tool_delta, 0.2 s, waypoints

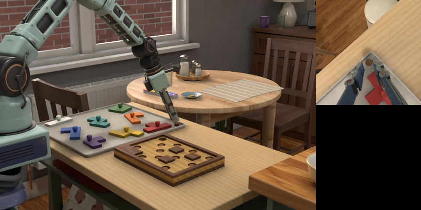R 50 530 1644, 37 93 8, 21 0 -98, 26. Base. Camera 578, 0 29 96, 100 1 0

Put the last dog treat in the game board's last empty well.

R500500500498503504500 B500500500
